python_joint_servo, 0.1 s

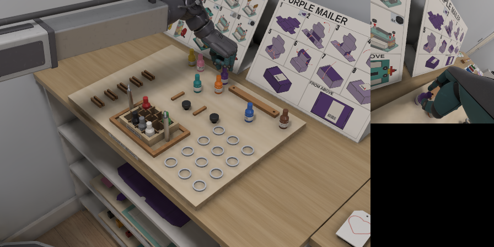R joints -15 82 312 -35 -65 68, 899 138 83, 0 0 -100, 73 -68 0, 4, tips 21 29 123, 21 67 123, 5 29 74, -9 31 82, -18 33 72. Torso joints 696. Base. Camera 325 -849 868, 30 68 -67, 91 -42 -3
arm.servo_j([-0.262, 1.428, 0.312, -0.603, -1.130, 1.193])
arm.gripper.move(0.004)
arm.move_thumb(0.021, 0.029, 0.123)
arm.move_index(0.021, 0.067, 0.123)
arm.move_middle(0.005, 0.029, 0.074)
arm.move_ring(-0.009, 0.031, 0.082)
arm.move_little(-0.018, 0.033, 0.072)
torso.move(0.696)
base.move(0.000, 0.000, 0.000)

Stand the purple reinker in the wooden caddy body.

arm.gripper.move(0.000)
arm.move_thumb(0.020, 0.036, 0.123)
arm.move_index(0.021, 0.061, 0.122)
arm.move_middle(0.005, 0.029, 0.075)
arm.move_ring(-0.009, 0.031, 0.081)
